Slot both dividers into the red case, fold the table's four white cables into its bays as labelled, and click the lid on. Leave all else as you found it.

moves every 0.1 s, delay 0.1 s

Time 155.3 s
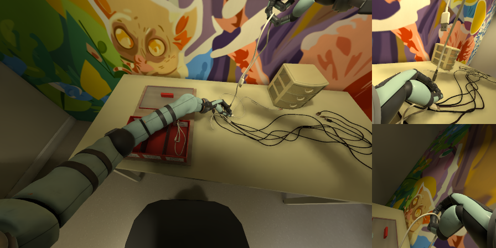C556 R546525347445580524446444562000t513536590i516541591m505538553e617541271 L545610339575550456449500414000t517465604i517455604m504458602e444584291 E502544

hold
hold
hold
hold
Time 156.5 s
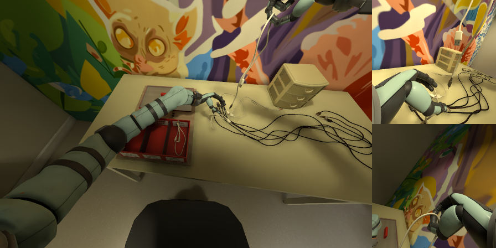C556 R546525347445580524446444562000t513536590i516541591m505538553e618541271 L535603346575551457450500413045t512489605i518431605m504432605e437581294 E502544

L499459502502497500500t500518497i500483497m500481498e490476512
L500457501502497500500t500516495i500484494m500482496
L500456501501497501500t500518492i500485492m500486494
L501456501502497501500t500514493i500487492m500488493
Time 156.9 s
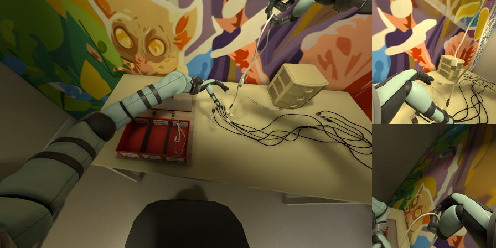C556 R546525347445580524446444562000t513536590i516541591m505538553e618541271 L534586348576552462454502411081t513510603i518410604m503409604e431571299 E502544

L501457500502497501500t498508495i500492494
L501457500502497501500t499503497i500494495
L501457501502497501500t500501499
L500457501501497501500i500498498
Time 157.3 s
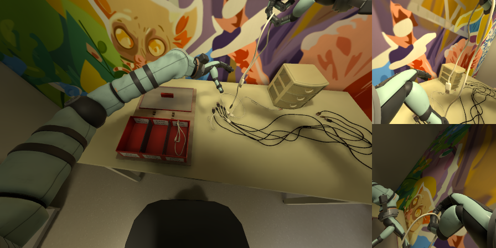C556 R546525347445580524446444562000t513536590i516541591m505538553e618541271 L535568349577555467458503409081t512523596i517400598m503398597e430559303 E502544

L500459500501497501500
L500466500502497501500
L500474500
L500485500501499500500
